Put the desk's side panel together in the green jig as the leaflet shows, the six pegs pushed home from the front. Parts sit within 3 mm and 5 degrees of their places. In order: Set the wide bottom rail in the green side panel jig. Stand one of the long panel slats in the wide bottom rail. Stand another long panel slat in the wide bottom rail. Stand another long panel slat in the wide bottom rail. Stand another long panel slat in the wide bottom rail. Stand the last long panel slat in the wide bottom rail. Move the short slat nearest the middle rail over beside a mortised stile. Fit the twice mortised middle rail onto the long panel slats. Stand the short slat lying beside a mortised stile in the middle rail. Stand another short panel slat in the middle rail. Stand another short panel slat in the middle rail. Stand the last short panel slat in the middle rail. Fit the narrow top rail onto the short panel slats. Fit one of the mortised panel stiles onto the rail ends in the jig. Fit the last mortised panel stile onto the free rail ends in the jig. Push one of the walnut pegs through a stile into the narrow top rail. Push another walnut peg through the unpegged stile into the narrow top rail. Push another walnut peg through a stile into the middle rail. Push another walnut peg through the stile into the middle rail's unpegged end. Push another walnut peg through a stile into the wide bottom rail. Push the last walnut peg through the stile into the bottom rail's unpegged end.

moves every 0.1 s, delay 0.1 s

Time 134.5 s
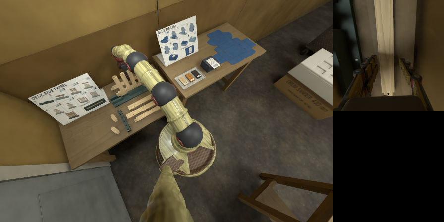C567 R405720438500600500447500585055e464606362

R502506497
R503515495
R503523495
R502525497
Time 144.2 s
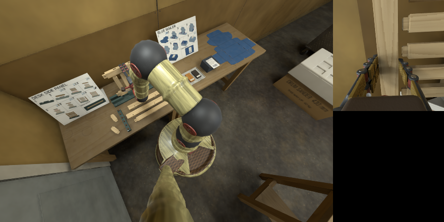C567 R421658403445500584500600499045e488561318

R501504500
R501503500501501500500
R501503500
R501503500
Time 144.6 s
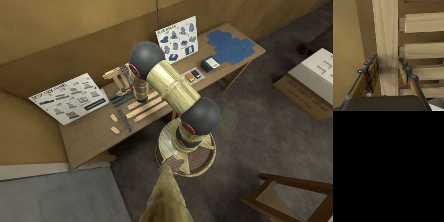C567 R421661403446500584500600500045e486563319

R501503500
R501503500
R501503500
R502504500
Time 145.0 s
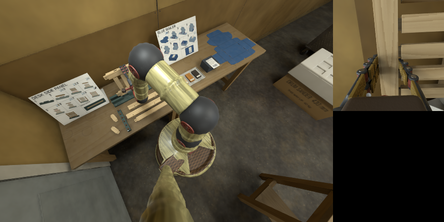C567 R421663403446500584500600500045e485565320

R502504499
R502503499
R501501500
hold
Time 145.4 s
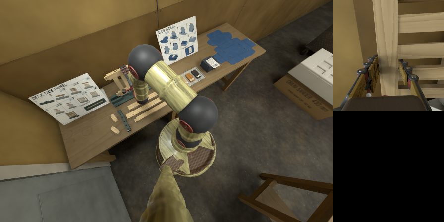C567 R421664403446499584499600500045e484566321

R501499500
hold
R501498499
hold
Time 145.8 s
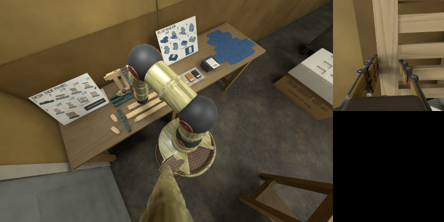C567 R421664403446500584500600500045e484566321

hold
R502498500
R502499500500500500516
hold
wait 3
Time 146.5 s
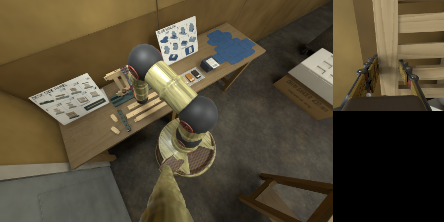C567 R421664403446500584500600500047e484566321

hold
hold
hold
R502498499
R504498496
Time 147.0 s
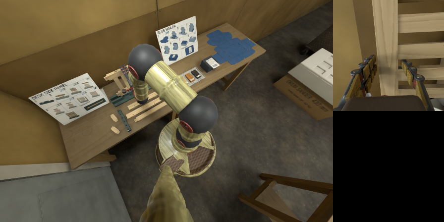C567 R421664403446500584500600500061e484566321

R507498492
R508498490
R509498488
R513498482
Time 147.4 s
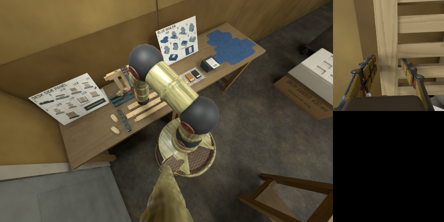C567 R423664400446500584500600500061e485565319

R520500476499500498481
R529507479497500488500
R537515488495499478500
R542521498491498470500
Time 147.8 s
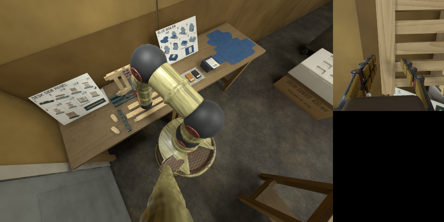C567 R430666392446505584507600498061e489561315

R544525503488497466500
R545526504485495464500
R545526503484493465500
R545524503484491466500
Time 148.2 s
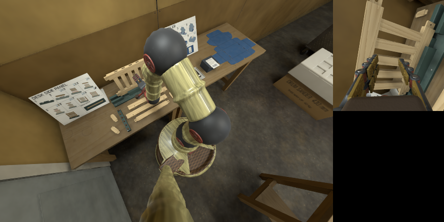C567 R447676392452541578550585486045e501549312

R545525503483489466500
R545525503483486467500
R545525503482484469500
R545525504481483472500
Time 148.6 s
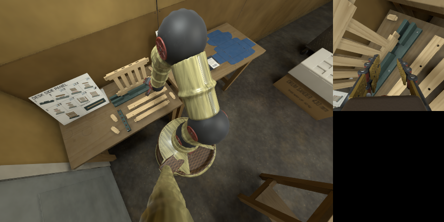C567 R465687393469576557586548483042e509541313

R545525504479481474500
R546525504476479478500
R547524504474479482500
R547524503473478484500
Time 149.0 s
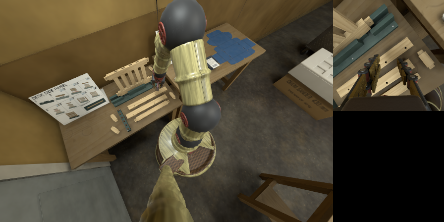C567 R483698394489596525599511501042e510542325

R546525502473477485500
R542524503474477487500
R538523502476478488500
R532522502480481491500
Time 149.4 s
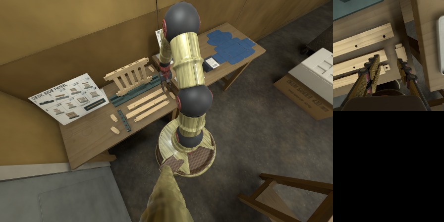C567 R501708395507599486595498532042e511554345

R524521501484484494500
R514520500490490497500
R505517499496495498500
R501509499
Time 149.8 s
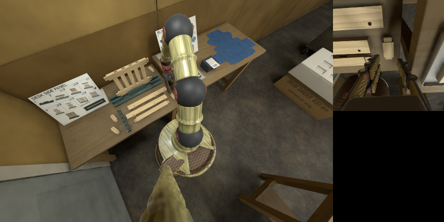C567 R511717395521592466585501553042e510567359

hold
Re501508497
R500499499
hold
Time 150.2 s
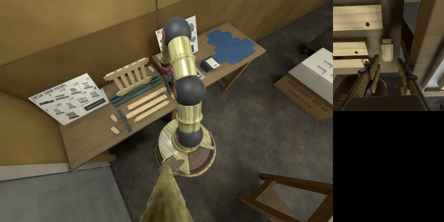C567 R512719395522591466584500555042e510570360

hold
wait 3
R499498499
R498498498
hold
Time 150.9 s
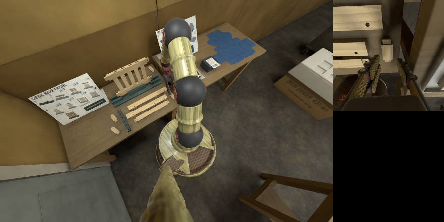C567 R512720395522591466584500554042e510570360

hold
hold
R500507499
R500516498
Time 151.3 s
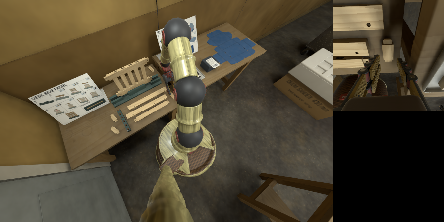C567 R511719395522591466584500555042e510570360

R500523497
R500523499500499501500
R500519498
R500512498
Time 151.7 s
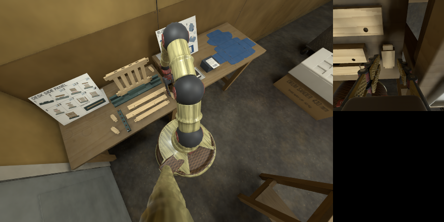C567 R512728395522591466584500555042e509576364

R500505499
hold
hold
R500500499501500499481
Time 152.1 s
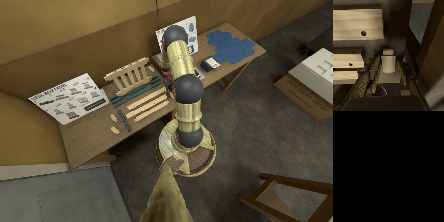C567 R511731395522591466583501555042e509579365

hold
hold
hold
hold
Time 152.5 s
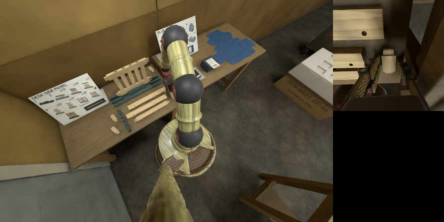C567 R511731395522591466583501555039e509579365

hold
hold
hold
hold
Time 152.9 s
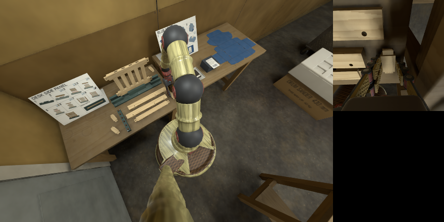C567 R511731395522591466583501555033e509579365

hold
R500489499501501500500
R499476499503501501500
R494458500508501503500
R488447500515502506500
R480438502523503511500
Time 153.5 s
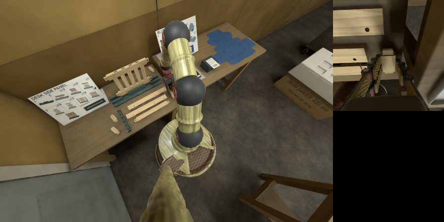C567 R511726394521593469584500555033e510570359

R476436503528504515500
R473435505531503516500
R471437506532502515500
R468438509531501513500
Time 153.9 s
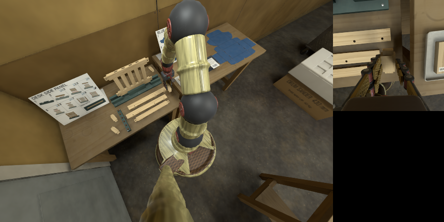C567 R501698397501600508587495549033e515545331

R465440510530499512500
R461443514528498512500
R457446515525496513500
R453449517522495513500
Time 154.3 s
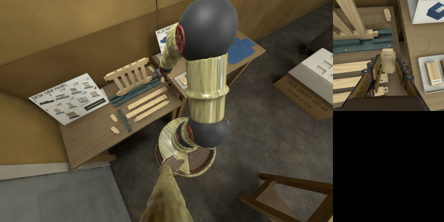C567 R487674402485586549588489546033e519534305

R450450517521494513500
R450451517519494513500
R452452517517494513500
R455453516513494513500
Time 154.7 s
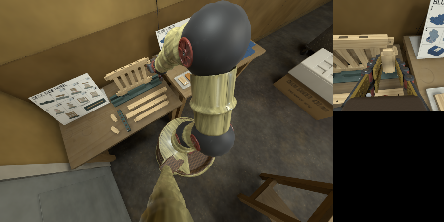C567 R468654409468563570587491549033e519533296

R458458514510494512500
R464468512507496510500
R470481510506497508500
R482495507504498505500
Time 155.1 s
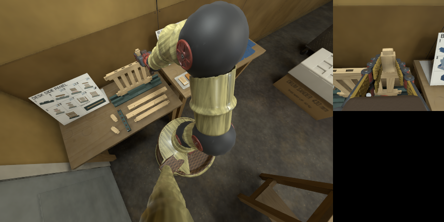C567 R451637415454546576585497553033e518532296

R492505503502499503500
R499506501
hold
R502499499
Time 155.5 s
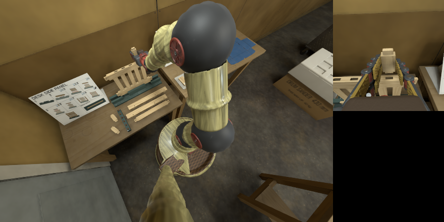C567 R446637416451541577584499554033e516534299

hold
hold
hold
R501499500
hold
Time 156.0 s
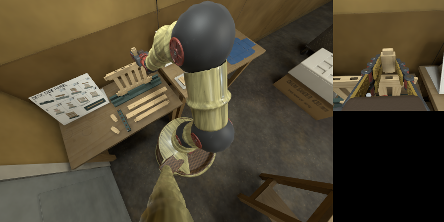C567 R446638416451541577584499554033e516534300

R502499501
hold
hold
hold
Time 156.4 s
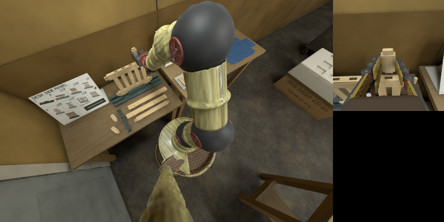C567 R446638417451541577584499555033e515534300

hold
R501501499
R501503499
R501504499
R500504499
R500504499
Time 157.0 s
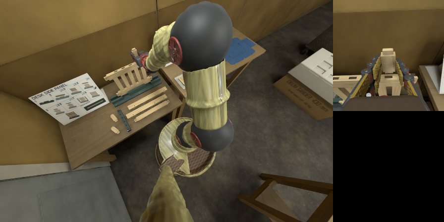C567 R446639417451541577584499554033e515535301

R501504499
R501503500500500501500
R501504500
R501504499
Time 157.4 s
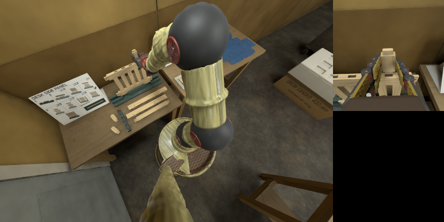C567 R446641417450541577584499554033e514535302

R501504499
R501503499499500500500
R501504499
R501504499
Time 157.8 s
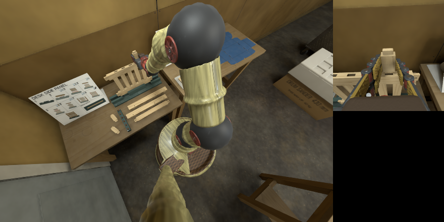C567 R446644417450541576584500554033e513536304

R501504499
R501503500
R501503500
R501504500
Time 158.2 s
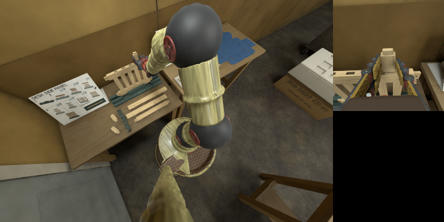C567 R446646417450541576584500554033e513537305

R501504499
R501504499
R501503499
hold
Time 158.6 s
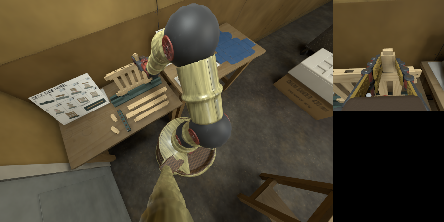C567 R446648417450541576584500554033e512538307

R501501499
R501500500
R501499500
hold
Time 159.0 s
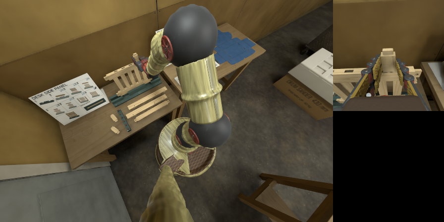C567 R446648417450541577584500554033e511538307

R501499499
hold
hold
R501499499500500500510
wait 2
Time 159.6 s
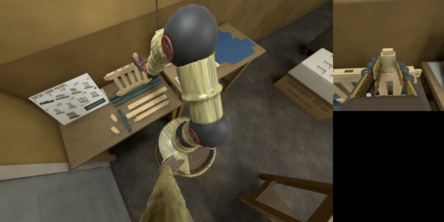C567 R446648417450541576584500554033e512538307

hold
hold
hold
hold
hold
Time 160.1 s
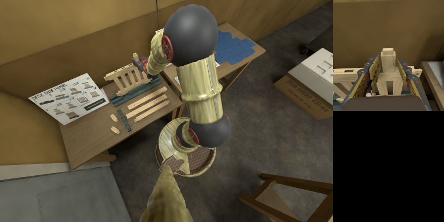C567 R446649417450541576584500554043e512538307

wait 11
R504495496
R508490489
R511480483499501502500
R510468481495503504500
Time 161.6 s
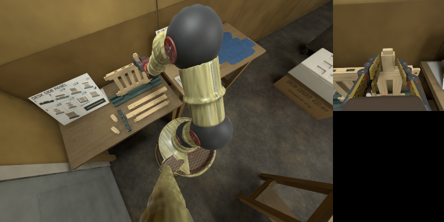C567 R448646414450541576584500554043e513537304

R503454486490507508500
R493443497484512513500
R488443509480517517500
R490453520477520519500
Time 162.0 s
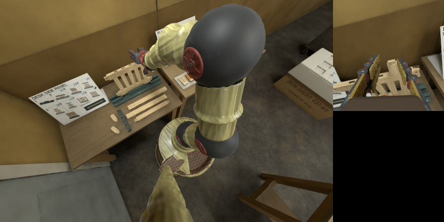C567 R447627411454547575589521542043e520531290

R498471529477522520500
R507489537478524520500
R515507543479526520500e487511531
R521519548480528520500
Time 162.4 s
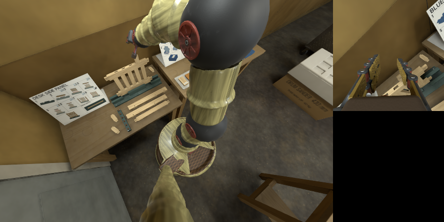C567 R446619421461558572586550508043e518525294

R527528547481530518500e488536536
R527529553481533518500
R535550561477539521500
R537548569477543523500
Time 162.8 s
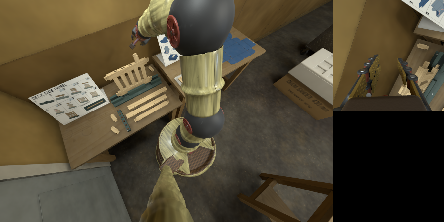C567 R452627438468567567567566466043e514530306

R530557559479540522500
R518555543483534520500
R510552529486530518500
R505556522486530517500
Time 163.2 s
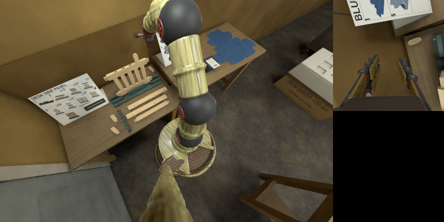C567 R462650459480579558514561422043e509544329

R499561519487530516500
R495565516487529515500
R494567514487528515500
R493566512487527516500
